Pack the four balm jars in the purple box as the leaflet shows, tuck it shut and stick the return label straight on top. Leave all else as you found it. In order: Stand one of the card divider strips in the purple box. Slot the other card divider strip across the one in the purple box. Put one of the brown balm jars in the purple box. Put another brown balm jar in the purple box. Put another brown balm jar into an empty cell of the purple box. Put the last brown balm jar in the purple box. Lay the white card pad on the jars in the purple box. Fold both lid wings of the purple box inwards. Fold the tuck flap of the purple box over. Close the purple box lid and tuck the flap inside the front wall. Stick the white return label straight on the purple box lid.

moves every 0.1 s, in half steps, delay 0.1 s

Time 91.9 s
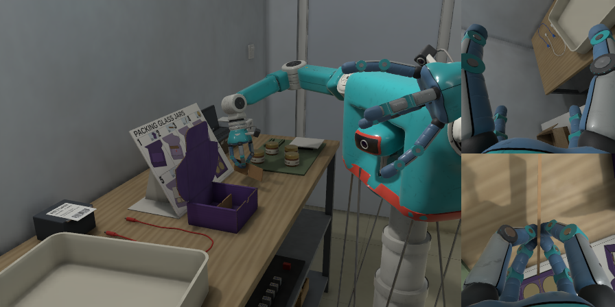C519 R508628585513597479401510487002t500493623i509500622m500508622r493500623e560559635 L542537378408536513526532591126t500573623i573500623m500427623r427500623e621581351

R500468489502430521500
R501468487504430520500
R501470482505432517500
R501472478506430515500
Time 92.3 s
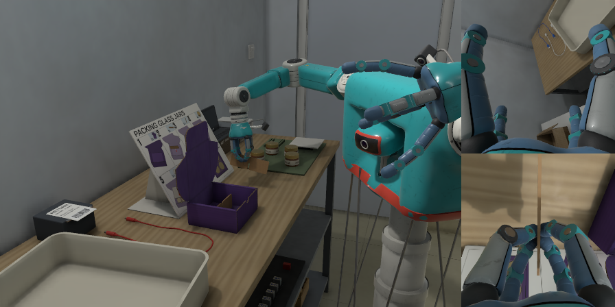C519 R508622582507599487421497439002t500493623i509500622m500508622r493500623e559557635 L542537378408536513526532591126t500573623i573500623m500427623r427500623e621581351

R501474473506430515500e482492488
R501476471506430515500
R500480470507430512500
R500482465508430509500
